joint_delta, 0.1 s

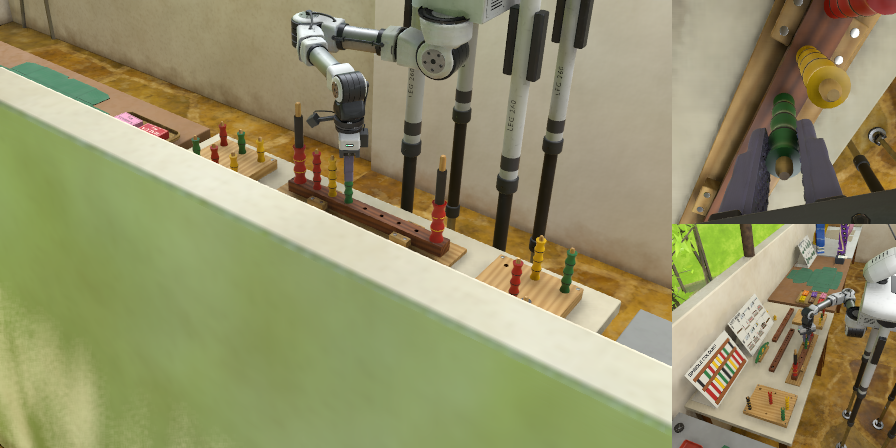R joints 81 90 -89 142 -90 91 -70, 538 -54 123, 0 0 -100, -76 -64 0, 20. Torso joints 683. Base. Camera 1873 991 1139, -64 -52 -57, -63 78 0

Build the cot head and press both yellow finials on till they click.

R500500500500500500500524 B500500500
